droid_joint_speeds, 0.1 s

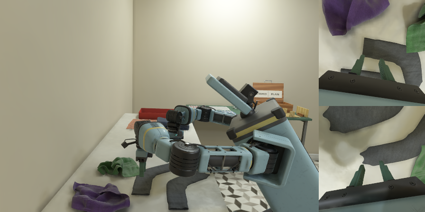R joints 128 13 -86 87 -86 96 -70, 520 -13 98, -1 -1 -100, 59 81 -1, 42. L joints 131 45 -92 89 -85 95 -120, 573 280 98, 0 1 -100, 28 -96 -1, 42. Torso joints 313. Base. Camera 155 1176 597, 35 -92 -19, -93 -36 3

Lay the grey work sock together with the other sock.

[-0.21, 0.04, -0.13, 0.03, -0.19, -0.18, 0.03, 0.62, -0.24, 0.06, -0.06, 0.00, -0.17, -0.23, -0.06, 0.62, 0.000, 0.000, 0.000, 0.00]
